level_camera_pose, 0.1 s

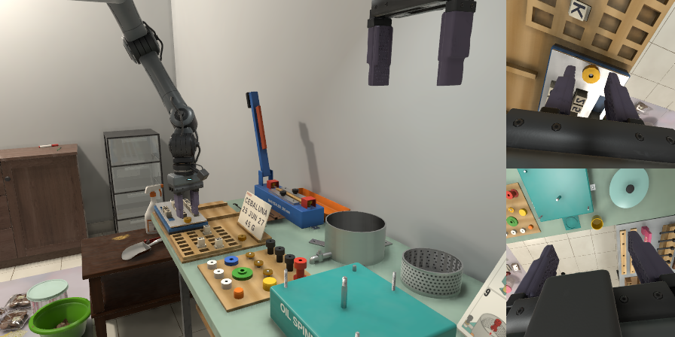R 190 -4 453, 0 100 0, 43 0 -90, 94. L -210 382 1057, 0 100 0, -81 0 -59, 40. Base. Camera 455, 0 23 97, 100 2 0
R548499363500600500543500410094 L448596514500600500419500441040 B500500500

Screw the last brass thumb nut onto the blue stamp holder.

L450595513500600500438500422040
